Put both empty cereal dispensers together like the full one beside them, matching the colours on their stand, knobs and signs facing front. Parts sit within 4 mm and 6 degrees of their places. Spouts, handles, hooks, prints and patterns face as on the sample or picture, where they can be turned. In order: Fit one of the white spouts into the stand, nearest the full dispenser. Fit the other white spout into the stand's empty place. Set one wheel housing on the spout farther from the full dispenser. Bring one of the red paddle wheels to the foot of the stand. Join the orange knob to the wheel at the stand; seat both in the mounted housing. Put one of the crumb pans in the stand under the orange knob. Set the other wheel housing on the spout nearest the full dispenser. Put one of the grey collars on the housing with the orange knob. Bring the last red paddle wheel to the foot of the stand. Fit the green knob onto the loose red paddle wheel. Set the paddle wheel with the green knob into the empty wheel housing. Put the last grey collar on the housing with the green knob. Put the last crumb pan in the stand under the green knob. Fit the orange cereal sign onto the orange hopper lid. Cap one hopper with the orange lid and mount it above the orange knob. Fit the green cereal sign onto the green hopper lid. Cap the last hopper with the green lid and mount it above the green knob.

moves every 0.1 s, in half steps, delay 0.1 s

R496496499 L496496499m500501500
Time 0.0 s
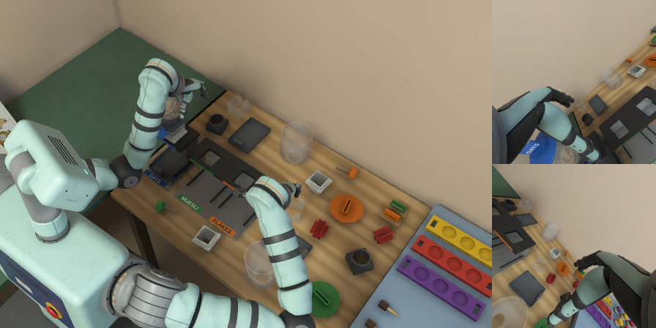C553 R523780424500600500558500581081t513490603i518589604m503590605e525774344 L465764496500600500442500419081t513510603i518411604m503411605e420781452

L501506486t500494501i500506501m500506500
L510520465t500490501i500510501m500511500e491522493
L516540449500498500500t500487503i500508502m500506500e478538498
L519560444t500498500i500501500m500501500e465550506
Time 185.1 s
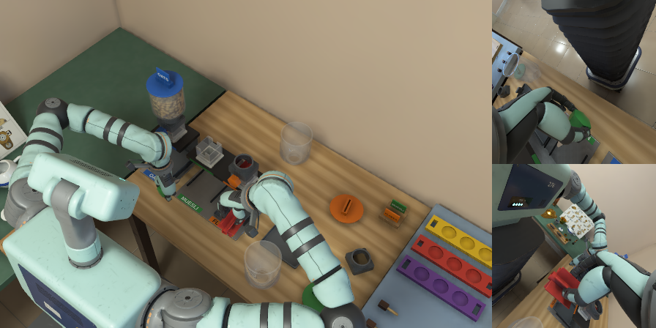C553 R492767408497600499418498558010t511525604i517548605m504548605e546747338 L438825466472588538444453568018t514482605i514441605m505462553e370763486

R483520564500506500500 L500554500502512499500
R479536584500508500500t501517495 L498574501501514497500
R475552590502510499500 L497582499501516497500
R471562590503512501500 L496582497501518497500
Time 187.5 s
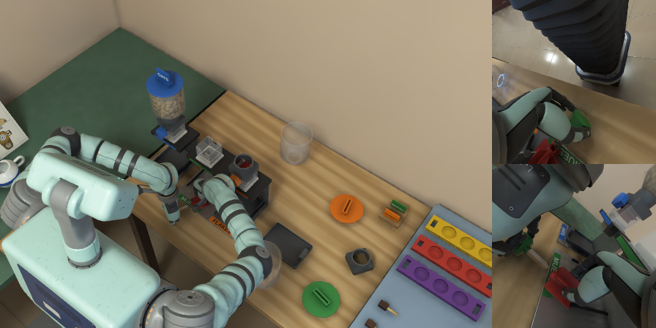C553 R463857480493600501452496588010t513526604i517548605m504548605e505800394 L439860467483588544459454578018t514482605i514441605m505462553e373786480

R501516497
Rt502518494m500494497
hold
hold
L500498500
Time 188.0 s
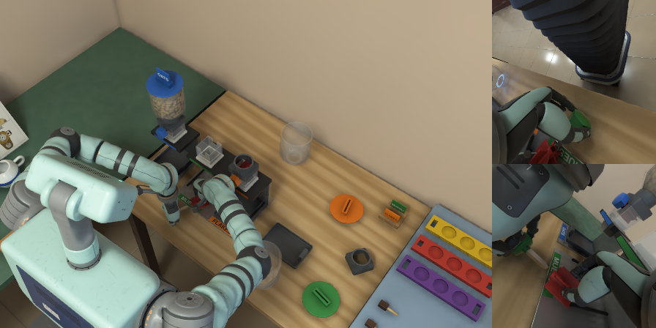C553 R463857480493600500452497588010t513526603i517548605m503548604e505799394 L439860467483588544459454578018t514482605i514441605m505462553e373786480

R501516497
L501498502
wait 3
L505496502501504502500
L511496504
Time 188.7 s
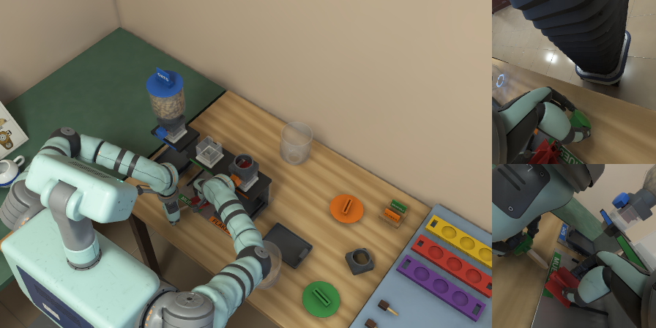C553 R463857480493600500452497588010t513526603i517548605m503548604e505799394 L440860467483588544459453579018t514482605i514441605m505462553e374786480

L508496503502502499500
hold
hold
hold
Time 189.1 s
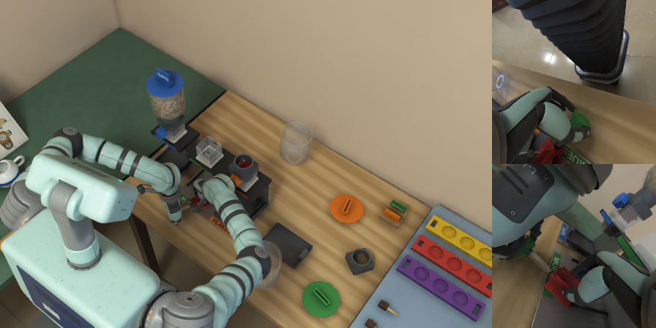C553 R463857480493600500452497588010t513526603i517548605m503548604e505799394 L441860467484588545461453579018t514482605i514441605m505462553e374786480

L503496501498498501500
L505496502499498503500
L509496505
L511498504
L512498505
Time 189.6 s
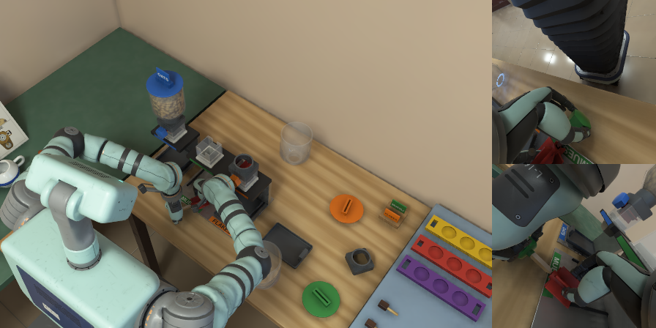C553 R463857480493600500452497588010t513526603i517548605m503548604e505799394 L442859468483588545460452579018t514482605i514441605m505462553e376786480

L512498507t500480495i502521493
L516498510
L521498512
L524496513
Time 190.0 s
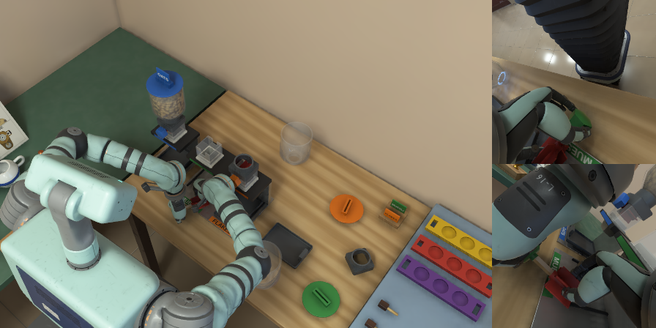C553 R463857481494600500452497588010t513526603i517548605m503548604e505799395 L445859469482588544461453579018t516482605i515441605m505462553e379786480

R499516494 L524496513
L522496514
L521496510
L514496506
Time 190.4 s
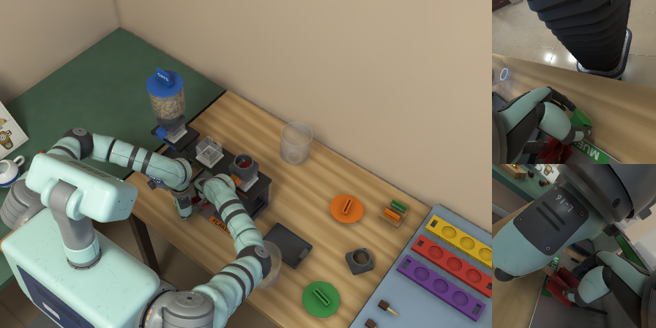C553 R464857481493600500452496588010t512527603i517549605m503549604e505799394 L449859471482588544461453579018t516482605i515441605m505462553e383786480

Lt497480495
hold
hold
L506498504t499475493i502524491
